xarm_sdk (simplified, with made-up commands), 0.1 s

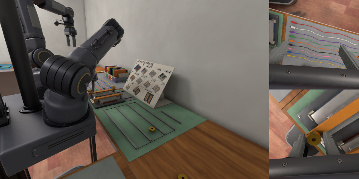R 313 205 71, 0 0 -100, 74 -68 0, 38. L 321 482 364, 0 0 -100, 0 100 0, 110. Base. Camera -60 -624 408, 66 66 -35, 72 -69 4
right.set_servo_cartesian([313.5, 205.3, 70.9, 180.0, 0.2, 47.5])
right.set_gripper_position(293)
left.set_servo_cartesian([321.0, 482.2, 364.3, -179.9, -0.1, -180.0])
left.set_gripper_position(850)
base.move(0.0, 0.0, 0.0)

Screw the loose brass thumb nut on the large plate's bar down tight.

right.set_servo_cartesian([312.8, 204.7, 71.2, 180.0, -0.2, 47.5])
right.set_gripper_position(177)
left.set_servo_cartesian([320.7, 481.8, 364.5, -180.0, -0.1, -180.0])
